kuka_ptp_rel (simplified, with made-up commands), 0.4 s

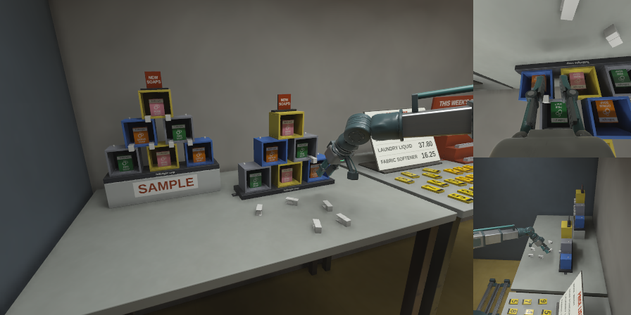R joints -35 81 104 105 -30 -53 52, 731 371 110, 62 -4 -78, 7 100 0, 27. Torso joints 706. Base. Camera 75 904 400, 92 -27 -27, -30 -95 -4

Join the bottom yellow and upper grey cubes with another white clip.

PTP_REL {A1 -7.08, A2 -3.50, A3 -8.3, A4 -8.3, A5 -5.28, A6 -4.28, A7 14.48}
GRIP(33.2)
